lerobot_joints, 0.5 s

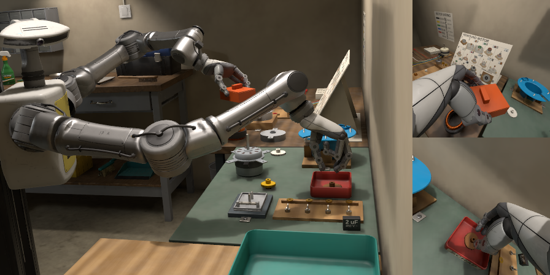R joints 70 49 -31 57 -136 81 -148, 830 -363 67, 0 0 -100, 93 -36 0, 19, tips 16 33 134, 26 67 135, 7 68 136, -11 45 64. L joints 98 72 -79 104 -108 52 -74, 690 147 194, 30 -60 -74, -89 -45 0, 67, tips 12 -9 134, 25 -92 135, 7 -93 136, -11 -93 131. Torso joints 533. Camera 399 -1540 496, 10 96 -26, 99 -12 -8
{"right_j1.pos": 69.6, "right_j2.pos": 48.7, "right_j3.pos": -31.3, "right_j4.pos": 56.5, "right_j5.pos": -136.2, "right_j6.pos": 80.7, "right_j7.pos": -148.4, "right_grip.pos": 18, "right_thumb_x.pos": 15.6, "right_thumb_y.pos": 32.9, "right_thumb_z.pos": 134.4, "right_index_x.pos": 26.2, "right_index_y.pos": 66.9, "right_index_z.pos": 135.4, "right_middle_x.pos": 7.0, "right_middle_y.pos": 68.3, "right_middle_z.pos": 135.6, "right_ring_x.pos": -10.7, "right_ring_y.pos": 44.5, "right_ring_z.pos": 63.6, "left_j1.pos": 97.8, "left_j2.pos": 72.5, "left_j3.pos": -78.5, "left_j4.pos": 103.5, "left_j5.pos": -108.4, "left_j6.pos": 52.1, "left_j7.pos": -74.1, "left_grip.pos": 65, "left_thumb_x.pos": 11.8, "left_thumb_y.pos": -9.1, "left_thumb_z.pos": 134.0, "left_index_x.pos": 24.6, "left_index_y.pos": -92.3, "left_index_z.pos": 135.3, "left_middle_x.pos": 6.7, "left_middle_y.pos": -92.9, "left_middle_z.pos": 135.5, "left_ring_x.pos": -10.9, "left_ring_y.pos": -93.1, "left_ring_z.pos": 131.4, "t1.pos": 533.0}

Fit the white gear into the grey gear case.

{"right_j1.pos": 71.6, "right_j2.pos": 47.5, "right_j3.pos": -31.2, "right_j4.pos": 68.8, "right_j5.pos": -133.1, "right_j6.pos": 88.6, "right_j7.pos": -146.6, "right_grip.pos": 19, "right_thumb_x.pos": 15.3, "right_thumb_y.pos": 32.3, "right_thumb_z.pos": 134.4, "right_index_x.pos": 25.8, "right_index_y.pos": 68.5, "right_index_z.pos": 135.4, "right_middle_x.pos": 7.0, "right_middle_y.pos": 69.0, "right_middle_z.pos": 135.6, "right_ring_x.pos": -10.7, "right_ring_y.pos": 43.5, "right_ring_z.pos": 70.7, "left_j1.pos": 97.7, "left_j2.pos": 72.5, "left_j3.pos": -78.5, "left_j4.pos": 103.5, "left_j5.pos": -108.4, "left_j6.pos": 52.1, "left_j7.pos": -74.1, "left_grip.pos": 51, "left_thumb_x.pos": 14.8, "left_thumb_y.pos": -61.1, "left_thumb_z.pos": 119.1, "left_index_x.pos": 23.2, "left_index_y.pos": -61.2, "left_index_z.pos": 129.4, "left_middle_x.pos": 6.5, "left_middle_y.pos": -77.5, "left_middle_z.pos": 132.9, "left_ring_x.pos": -10.2, "left_ring_y.pos": -86.1, "left_ring_z.pos": 130.5, "t1.pos": 533.5}
